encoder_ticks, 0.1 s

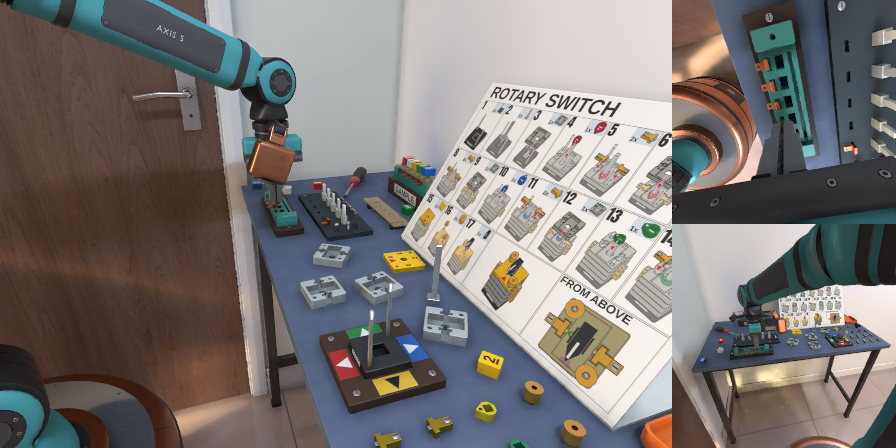R joints -31 -4 117 0 67 114, 511 271 840, 0 0 -100, 99 12 0, 3. Camera 487 -517 1119, 17 90 -40, 98 -19 0
1693,1998,3382,2046,2809,3348,3

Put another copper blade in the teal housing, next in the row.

1694,1999,3384,2047,2806,3347,0
